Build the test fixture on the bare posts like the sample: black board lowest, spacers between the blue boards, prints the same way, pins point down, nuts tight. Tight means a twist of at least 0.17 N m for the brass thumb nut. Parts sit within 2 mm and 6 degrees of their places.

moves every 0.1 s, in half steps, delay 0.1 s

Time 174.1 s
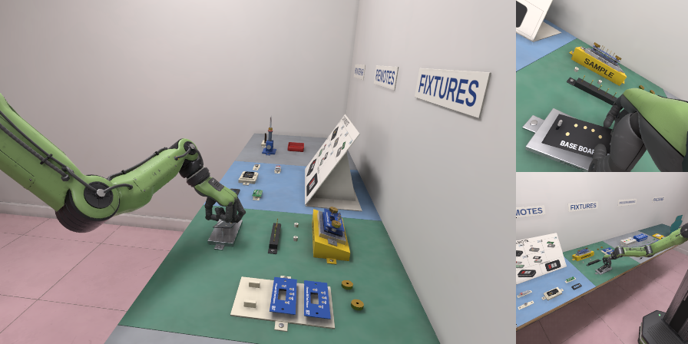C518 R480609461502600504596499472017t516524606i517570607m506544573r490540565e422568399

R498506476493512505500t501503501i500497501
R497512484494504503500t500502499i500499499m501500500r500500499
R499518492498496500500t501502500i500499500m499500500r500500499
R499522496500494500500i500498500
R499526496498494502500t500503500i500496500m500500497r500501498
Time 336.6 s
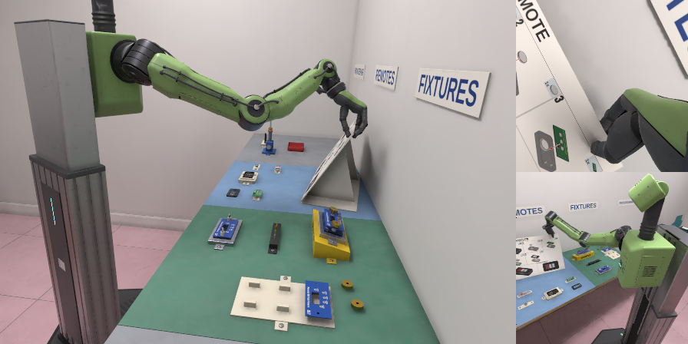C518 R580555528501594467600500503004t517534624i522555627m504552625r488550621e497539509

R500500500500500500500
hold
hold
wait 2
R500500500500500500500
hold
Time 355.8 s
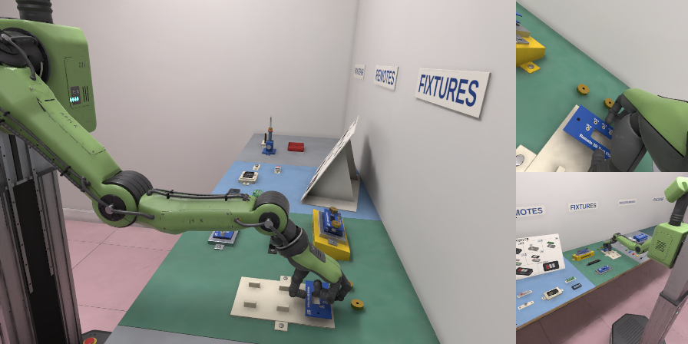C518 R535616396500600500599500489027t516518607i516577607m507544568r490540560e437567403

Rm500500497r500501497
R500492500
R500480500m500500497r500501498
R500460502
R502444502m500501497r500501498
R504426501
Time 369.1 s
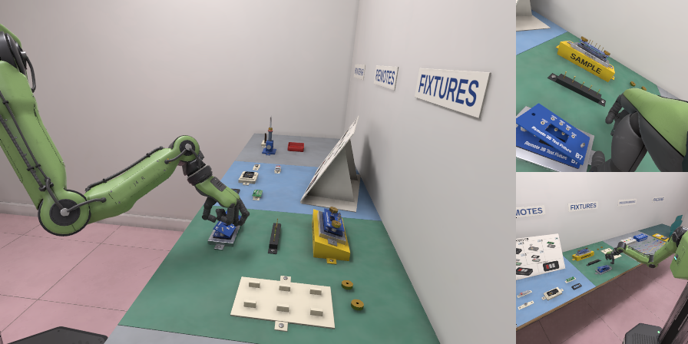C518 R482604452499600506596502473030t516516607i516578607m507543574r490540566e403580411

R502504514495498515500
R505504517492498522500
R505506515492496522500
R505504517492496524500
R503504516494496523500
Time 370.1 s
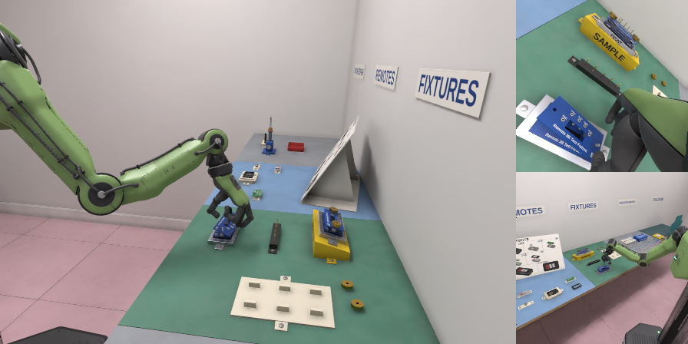C518 R482606459466594494592532477030t516516607i516578607m507543574r490540566e416574430

hold
hold
hold
hold
R496510501
R492522501
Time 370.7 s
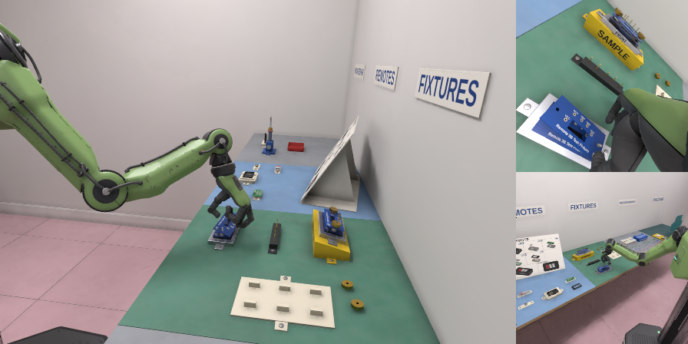C518 R482607459464593493592533478030t516516607i516578607m507543574r490540566e416574430

R490524500
R494518499
R496510501500500500500
hold
hold
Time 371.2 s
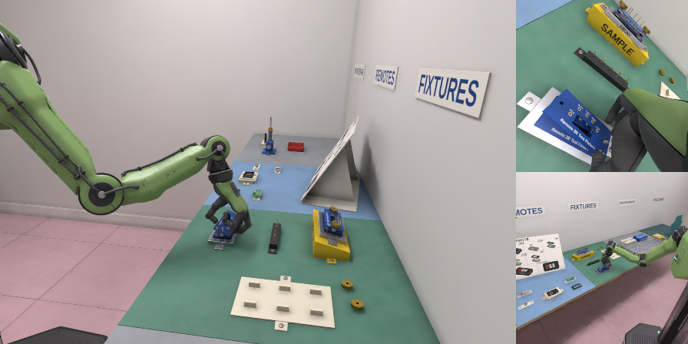C518 R480611459464593494591534478030t516516607i516578607m507543574r490540566e414576430

hold
R498504500
R498508500
R498506500500498500500
hold
R500500500
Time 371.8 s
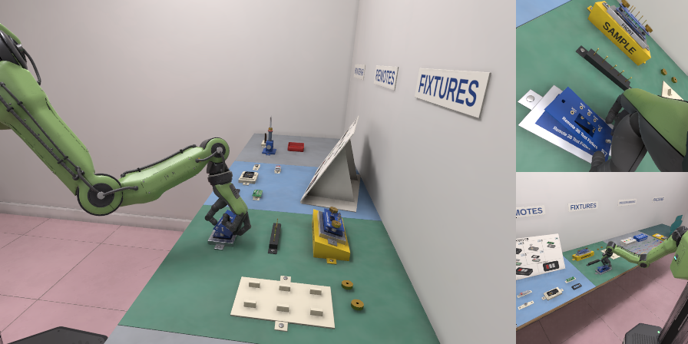C518 R480612459464593493592534478030t516516607i516578607m507543574r490540566e413576430

hold
Rt501503499i501496500
Rt501505499i501495500
hold
R500500500t500502500i500499500r500500499
Rt500503499i500497499m500500497r500500497
hold
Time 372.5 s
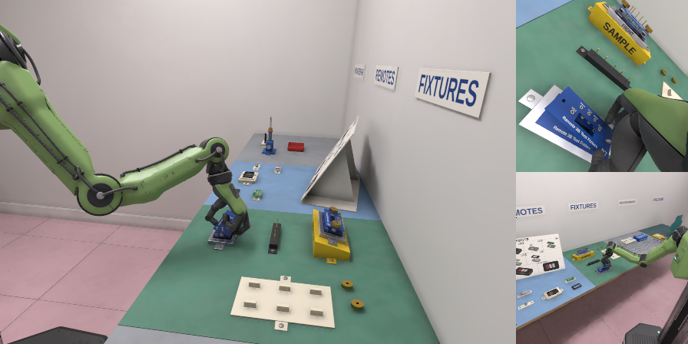C518 R480612459464593493592534479028t516517607i516576608m507543574r490540566e413576430

Rm500500497r500500497
Rm500500497r500500497
hold
Rm500500497r500500497
R500500500503502493500t500502499i500497499r500501498
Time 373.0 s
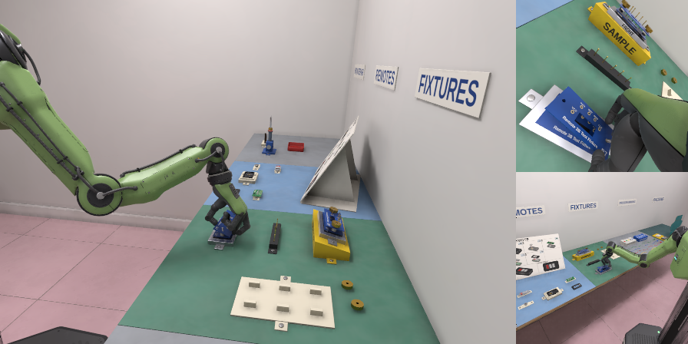C518 R480612459464593493592534479027t516517607i516577608m507544569r490541561e413576430

R498500500507504484500
R498500498509504480500i500498499r500501500
R498498498509502480500
R498498500509500480500m500500501r500500501
R498498500509500480500
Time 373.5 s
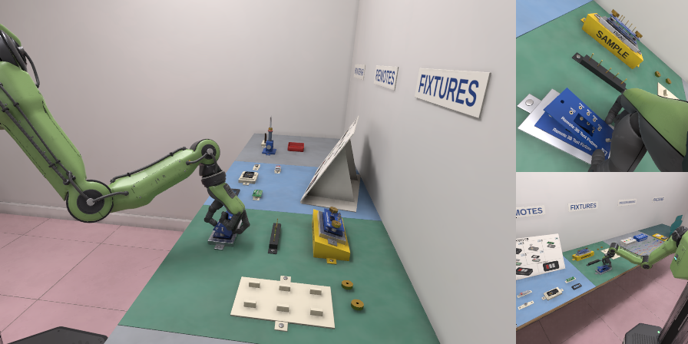C518 R480612459477597500595522478027t517518607i516577607m507543568r490542560e407580424

R498498500509500480500
R498498500509498482500
R498500500506498489500
R500500500i500498500r500500501
Rt500502500
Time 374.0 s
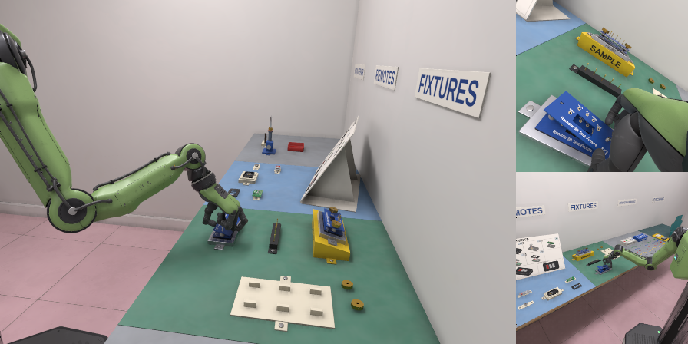C518 R480612460491599506597510480025t517519606i516575607m507543568r490541560e402582419

hold
hold
R500500500
Rt500501499i500501500m500500501r500499501
Rt500499500i500503501m500500503r500499503
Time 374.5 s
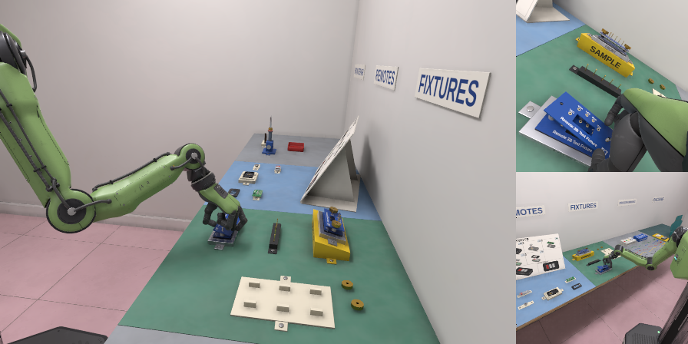C518 R480612460491599506597510480025t517519607i517573607m507543568r490541561e402582419

Rt499498501i500504501m500500505r500499504
Rt499497501i499504501m500500505r500500504
Rr500500502
hold
hold
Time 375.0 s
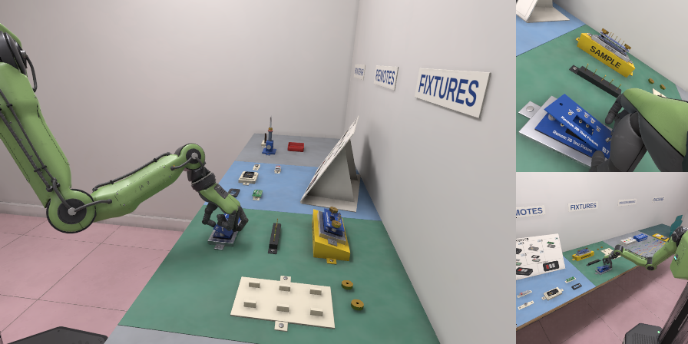C518 R480612460491599506597510480029t516516607i516578608m507543574r490540566e402582419

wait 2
R502500500497500505500
R502500500495500509500
R502498502494500511500
R502498502494500513500
R502498500492500514500
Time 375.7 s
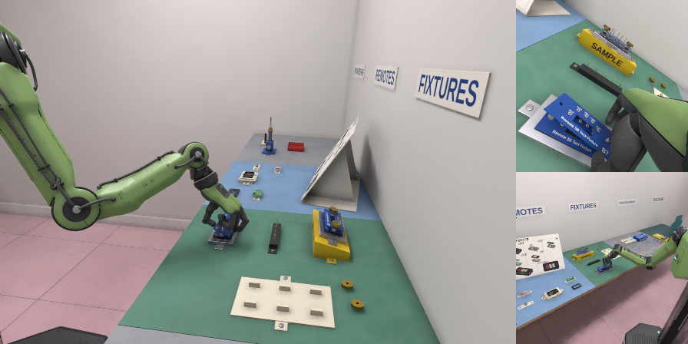C518 R480612459485599503597515479030t516516607i516578608m507543574r490540566e406580422

R502500500494500513500
R502500500494500513500
R502500502494500513500
R504498501494500513500
R502500500494500513500
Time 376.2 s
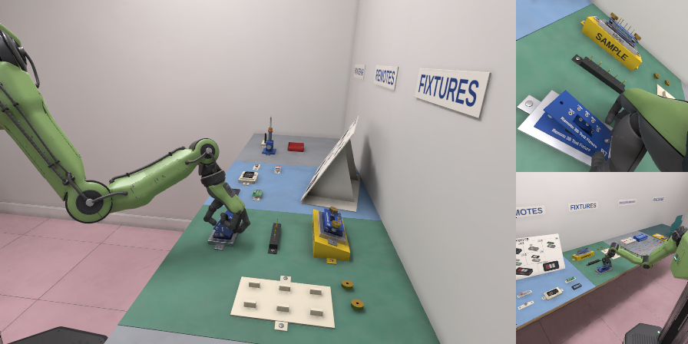C518 R480611459473596497594526478030t516516607i516578608m507543574r490540566e411578427

R502498500496500513500
R500500500496500511500
hold
R500500500
R500498500500500500500
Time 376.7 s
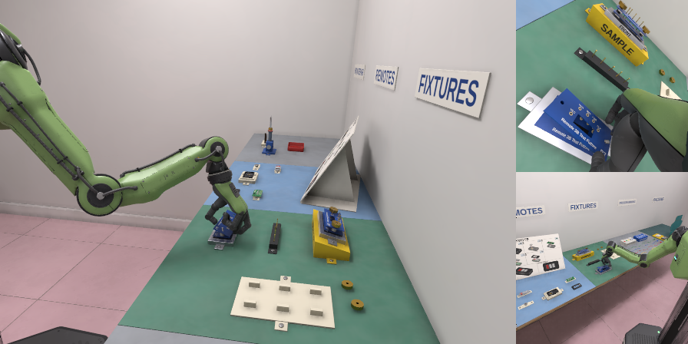C518 R480611459465593494592533477030t516516607i516578608m507543574r490540566e413576429

hold
hold
R500502500
R500502500498498502500
R498504500
hold
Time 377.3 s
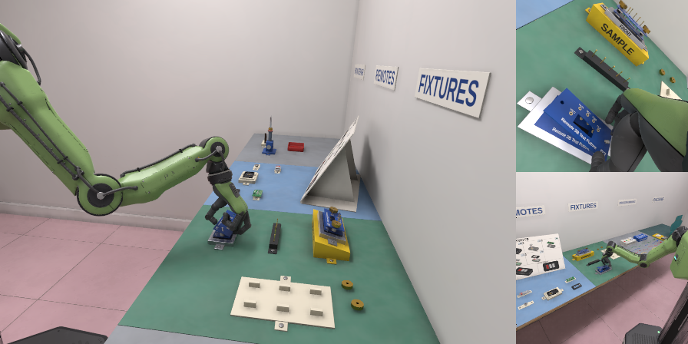C518 R480611459464593493592534478030t516516607i516578608m507543574r490540566e414576430

R498504500
hold
R500500500500500502500
hold
hold
